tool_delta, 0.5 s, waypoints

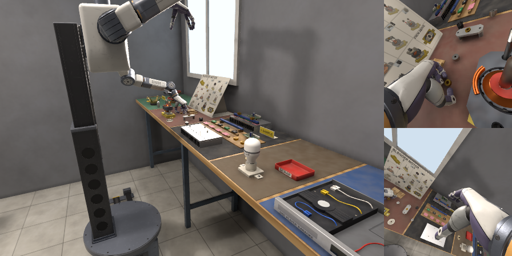R -55 -135 1350, 0 100 0, 91 0 40, 96, tips 15 -12 123, 21 106 124, 4 106 125, -13 107 122, -28 104 102. L -94 437 1664, -3 100 -9, -94 0 35, 18, tips 17 -24 107, 17 -70 108, 6 -44 75, -10 -40 66, -22 -39 60. Camera 1237, -1 31 95, 100 3 0

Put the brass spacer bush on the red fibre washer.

R500500500 L500500502500500500498t499498500i500502500m500500499r500500500l501499499
